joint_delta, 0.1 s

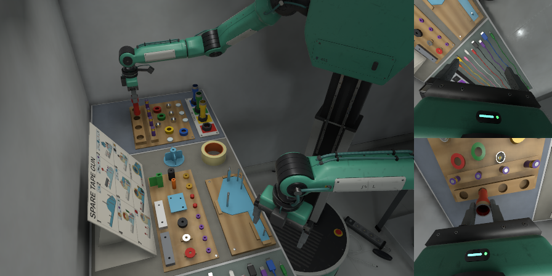R joints -8 49 34 61 44 -87 -3, 313 -828 138, -1 -1 -100, 65 76 -1, 34. L joints 72 16 -87 74 74 -83 59, 652 31 253, 0 0 -100, 0 100 0, 110. Torso joints 930. Base. Camera 1105 118 929, -62 -42 -66, -57 82 1

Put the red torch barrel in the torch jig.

R428481558628512436548494 B500500500
